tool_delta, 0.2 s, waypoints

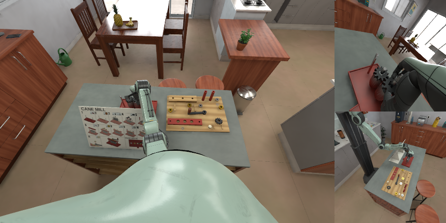R -228 788 638, -7 100 -4, -45 1 89, 27, tips 22 25 131, 22 88 132, 8 54 76, -14 52 68. Base. Head 11 56. Camera 910, 0 83 56, 100 0 0

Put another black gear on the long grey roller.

R500500499500500503485t502524492i503479492m500499501r500499500 B500500500
